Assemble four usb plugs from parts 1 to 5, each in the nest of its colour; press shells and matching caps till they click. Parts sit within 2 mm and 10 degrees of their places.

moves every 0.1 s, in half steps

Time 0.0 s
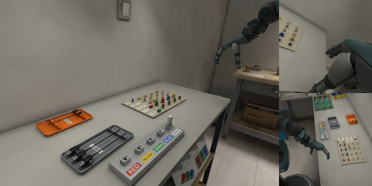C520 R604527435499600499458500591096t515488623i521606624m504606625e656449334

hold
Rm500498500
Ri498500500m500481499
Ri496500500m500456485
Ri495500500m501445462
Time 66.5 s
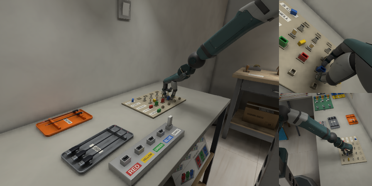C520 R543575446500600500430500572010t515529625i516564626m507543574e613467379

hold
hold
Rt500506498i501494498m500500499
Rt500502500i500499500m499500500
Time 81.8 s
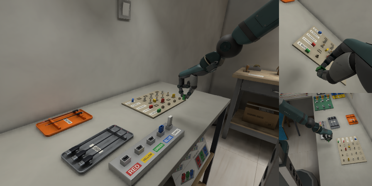C520 R551556402498600502429497571000t515536623i516556625m507544565e623449336

R521500479
hold
hold
hold
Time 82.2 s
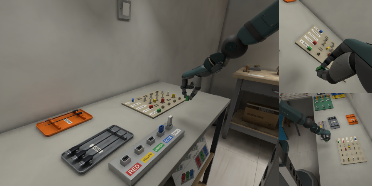C520 R553556400498600502429497571000t515536623i516556625m507544565e625449333

B501500500
B507500500
B519500501
B532500502
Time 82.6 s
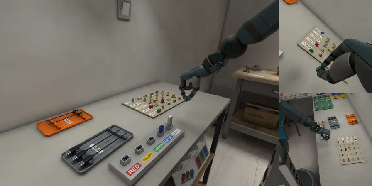C520 R549556396498600502429497571000t515536623i516556625m507544565e623449331

R499500497 B544500502
B553500503
B559500503
B562500504
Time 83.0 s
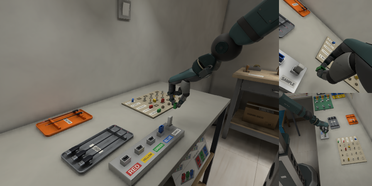C520 R534556378498600502429497570000t515536623i516556625m507544565e609449314

B563500504
B559500504
B552500503
B543500502
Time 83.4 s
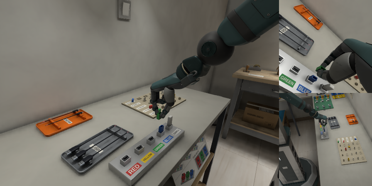C520 R519556360498600502428497570000t515536623i516556625m507544565e593449294

B531500502
B519500501
hold
hold
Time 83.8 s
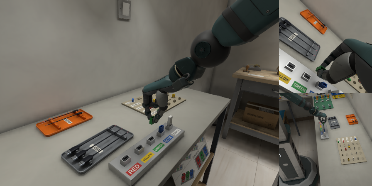C520 R513556353498600502428497569000t515536623i516556625m507544565e587449287

hold
hold
hold
hold
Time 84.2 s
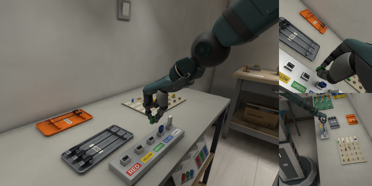C520 R513556353498600502428497569000t515536623i516556625m507544565e587449287

R499518496498500499500
R498536493495500496500
R498540493
R500536494
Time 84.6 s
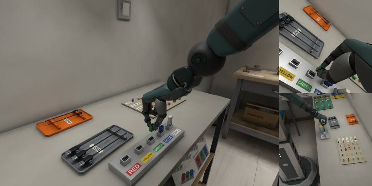C520 R513563352500600499428500569000t515536623i516556625m507544565e584450290

R500528494
R499522497
R500512500500500500500
R500504500
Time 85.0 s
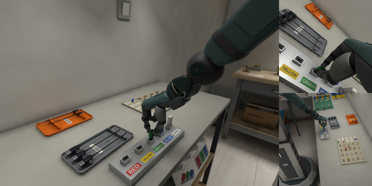C520 R513567351500600499428500569000t515536623i516556625m507544565e581450293

hold
hold
R500502500501500503500
hold
R501506498501500503500
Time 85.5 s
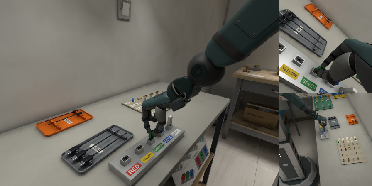C520 R513567351499600500428499569000t515536623i516556625m507544565e581451293

R500508500
R500508500
R500506500
hold
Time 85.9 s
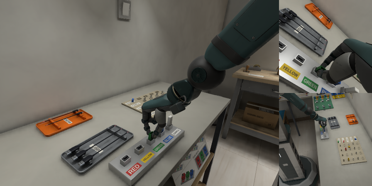C520 R513569351498600501428498569000t515536623i516556625m507544565e580451294

hold
hold
Rt500503500i500498500
Rt501500500i500499500
Rt500498500i500502500
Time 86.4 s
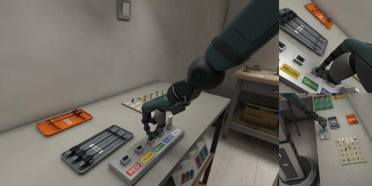C520 R513569351498600501428498569000t515536624i516557625m507544565e580451294

Rt500496500i500504500
hold
Ri499503500m500500502
Rt500498500i499503500m500498503
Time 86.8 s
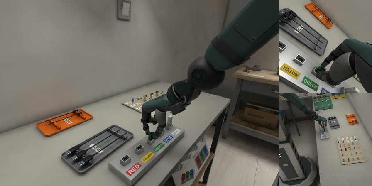C520 R513569351498600501428498569005t515532624i516561625m507544565e580451294

Rt500498500m500498504
Rt500498500i500502500m500498504
Rm500502505
R500488500i500501500m500502504
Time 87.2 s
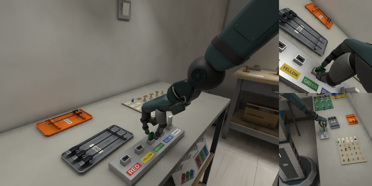C520 R513569351498600501428498569007t515530624i515563625m507542571e580451294

R500468500m499502503
R491450510
R473440527m500500501
R451452549499500497500m500500501
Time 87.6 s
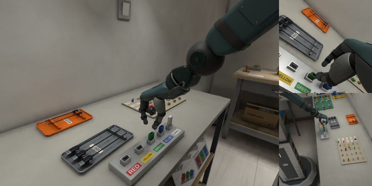C520 R510559354498600501428498569008t515530624i515564625m506544574e583450291

R433476567
R424496575
R421500578501498498500
R430500570
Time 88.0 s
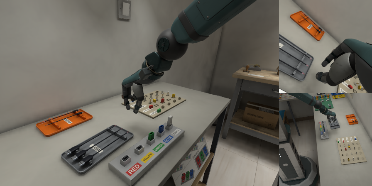C520 R495556369500600500428500569008t515530624i515564625m506543574e572455301

R442500557
R461500538
R482500517
hold
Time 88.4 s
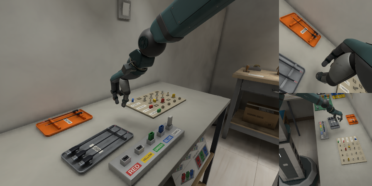C520 R486556378500600500427501569008t515530624i515564625m506543574e565460308

hold
hold
B498500500
B491500500
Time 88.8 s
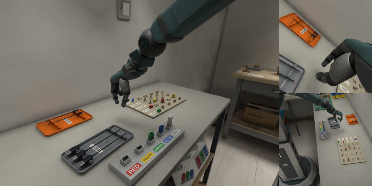C520 R486556378500600500427500569008t515530624i515564625m506543574e565460308

B481500500
B471500499
B462500499
B454500499
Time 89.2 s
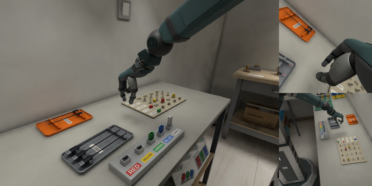C520 R493556387500600500427500569008t515530624i515564625m506543574e573460317

B447500498
B441500498
B436500498
B432500498
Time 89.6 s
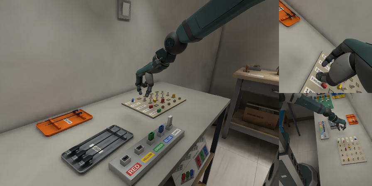C520 R510556406500600500428500569008t515530624i515564625m506543574e589460336

B431500498
B431500498
B433500498
B435500499
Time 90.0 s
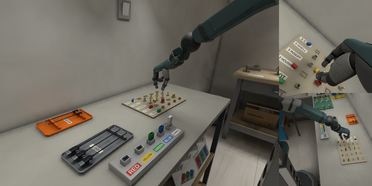C520 R529556430500600500428500569008t515530624i515564625m506543574e608460359

B439500499
B445500499
B452500499
B460500499
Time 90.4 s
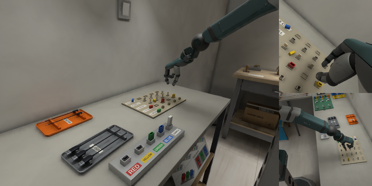C520 R545556449500600500428500570008t515530624i515564625m506543574e624460378

B468500499
B478500499
B488500500
hold
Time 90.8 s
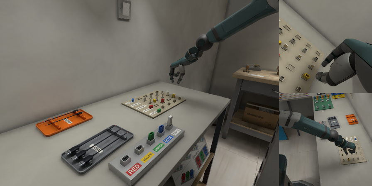C520 R552556457500600500428500570008t515530624i515564625m506543574e630460386

hold
hold
hold
R501524498
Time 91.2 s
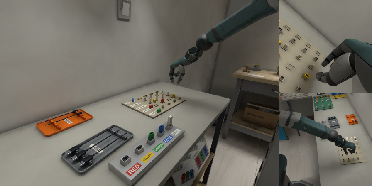C520 R552556457500600500428500570008t515530624i515564625m506543574e630460386

R499548496
R499558497
R499556497
R499550497
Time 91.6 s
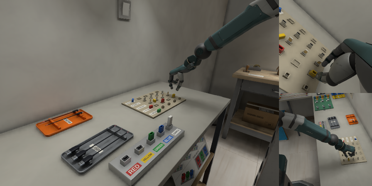C520 R552566456500600500428500570008t515530624i515564625m506543574e627463389

R501540498
R501530498
R502522501
R499512502
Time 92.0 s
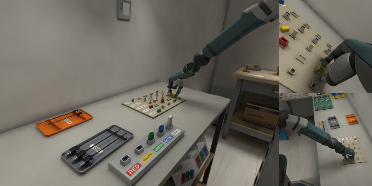C520 R552575456500600500428500570008t515530624i515564625m506543574e624466391

hold
hold
Rt500503500i500496500
hold
Rt500503500i500496500
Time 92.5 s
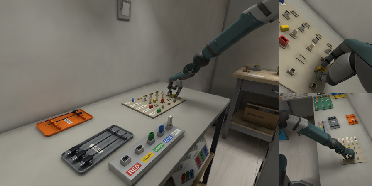C520 R552575456500600500428500570005t515532624i515561625m506543574e624466391

Rt500503500i500496500
hold
Rt500501500i500499500
Rt501503500i501496499m500500499
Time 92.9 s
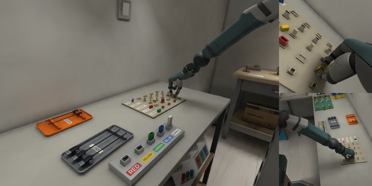C520 R552575456500600500428500570001t515535624i516558625m506544574e624466391

Rt501505499i501494498m500500497
Ri501494498
Rt500505498m500500497
Rm500500497
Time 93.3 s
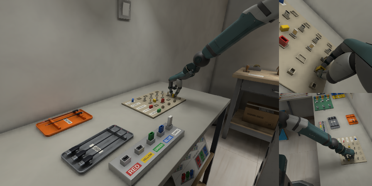C520 R552575456500600500428500570000t516536624i516556625m506544571e624466391

Rm500500497
R500498500m500500497
R500494500m500500497
R500486500
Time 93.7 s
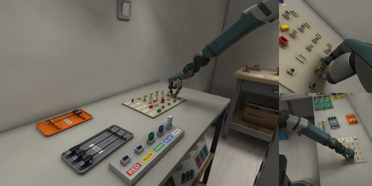C520 R552575456500600500428500570000t515536623i516556625m506544568e624466391

R503466499m500500497
R503444497
R517428485
R535424469
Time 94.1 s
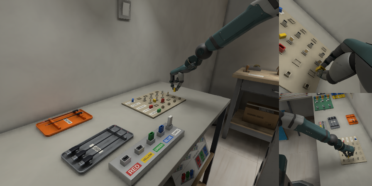C520 R553564455500600500428500570000t515536623i516556625m506544565e629461387

R556446449502500501500
R573474435
R579492430500502500500
R578498432500502500500
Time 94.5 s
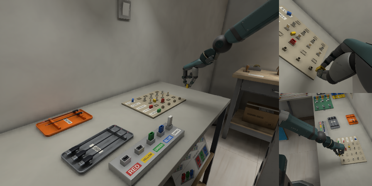C520 R568556442499600501429498570000t515536623i516556625m506544565e642452374

R567500441
R551502453500500500500
R527502475
R509500492
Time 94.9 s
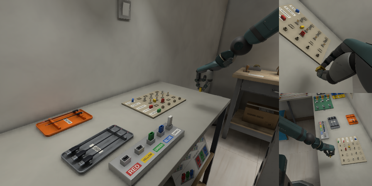C520 R579556432498600502429497570000t515536623i516556625m506544565e651449365

R502500501
hold
R500500500
R498500499 B505500500
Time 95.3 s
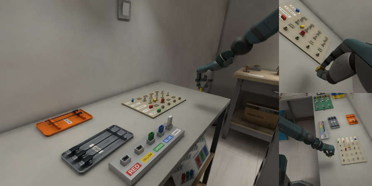C520 R579556432498600502429498570000t515536623i516556625m506544565e651449365

B513500500
B522500501
B530500501
B538500502
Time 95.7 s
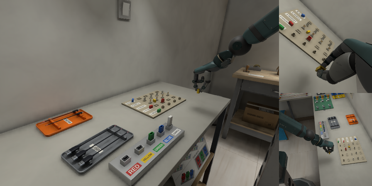C520 R572556424498600502429498570000t515536623i516556625m506544565e646449359

B546500503
B553500503
B559500503
B563500503
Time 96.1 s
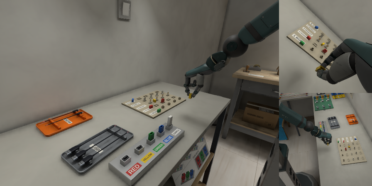C520 R556556405498600502428498570000t515536623i516556625m506544565e631449342

B567500504
B569500504
B570500504
B570500504
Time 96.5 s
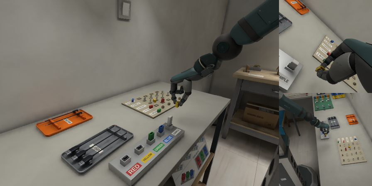C520 R539556384498600502428498569000t515536623i516556625m506544565e613449319

B569500504
B566500503
B562500503
B558500503
